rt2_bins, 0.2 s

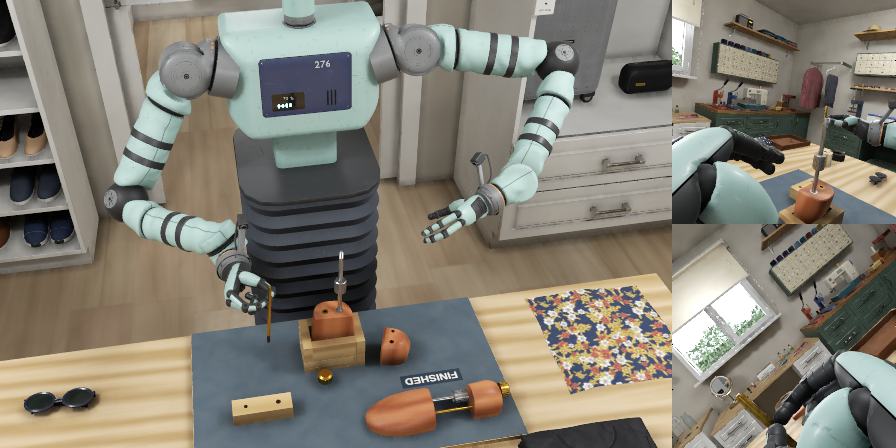R 508 -134 254, 66 75 -3, 75 -66 1, 0, tips 14 30 91, 16 44 92, 6 38 53. L 328 202 232, -21 -85 -48, -89 37 -28, 81, tips 13 10 103, 18 -89 104, 3 -89 105. Base. Camera 1423 -168 1153, -77 13 -62, 17 98 -1

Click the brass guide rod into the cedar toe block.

0 107 156 131 127 125 148 255 128 128 128 128 128 128 128 128 128 128 128 128 128 128 128 0 128 128 128 128 128 128 128 128 128 128 128 128
